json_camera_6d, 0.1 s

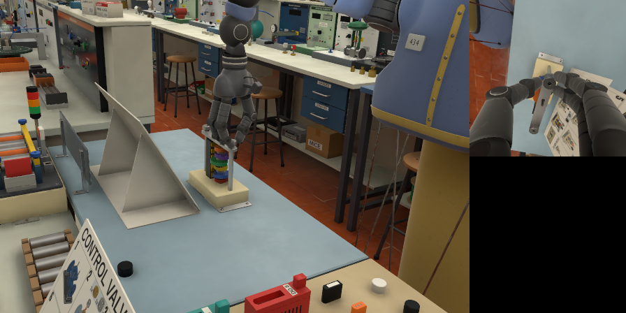R -4 -49 1155, -2 93 37, -75 23 -62, 19, tips 0 -22 176, 15 20 178, -15 20 178. Base. Camera 567, 3 -93 -37
{"arm": {"position": [-0.004, -0.049, 1.155], "rotation": [0.664, 0.291, -0.688, -0.747, 0.231, -0.623], "gripper": 0.019, "thumb": [0.000, -0.022, 0.176], "index": [0.015, 0.020, 0.178], "middle": [-0.015, 0.020, 0.178]}, "base": [0.000, 0.000, 0.000]}

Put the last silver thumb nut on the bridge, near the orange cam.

{"arm": {"position": [-0.005, -0.049, 1.156], "rotation": [0.896, 0.186, -0.404, -0.444, 0.325, -0.835], "gripper": 0.027, "thumb": [0.000, -0.025, 0.176], "index": [0.015, 0.024, 0.178], "middle": [-0.015, 0.025, 0.178]}, "base": [0.000, 0.000, 0.000]}
